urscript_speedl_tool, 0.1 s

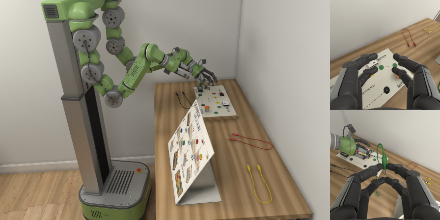R 91 648 1441, 75 61 26, 45 -18 -87, 6, tips 18 -11 146, 18 11 146, -18 5 145, -18 -6 145. L 243 796 1606, 68 58 -45, -56 0 -83, 34, tips 18 25 146, 18 -25 146, -18 -25 146, -18 25 147. Base. Camera 980, -2 51 86, 100 5 0

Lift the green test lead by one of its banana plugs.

speedl(in_tool([0.269, -0.005, -0.085, 0.03, 0.39, 0.57]), a=5) # right
rq_move(255) # right
set_thumb([0.000, 0.000, 0.000]) # right
set_index([0.000, 0.000, 0.000]) # right
set_middle([0.000, 0.000, 0.000]) # right
set_ring([0.000, 0.000, 0.000]) # right
speedl(in_tool([0.001, 0.004, -0.001, 0.00, 0.00, 0.00]), a=5) # left
rq_move(186) # left
set_thumb([0.000, 0.000, 0.000]) # left
set_index([0.000, 0.000, 0.000]) # left
set_middle([0.000, 0.000, 0.000]) # left
set_ring([0.000, 0.000, 0.000]) # left
set_base([0.000, 0.000, 0.00])
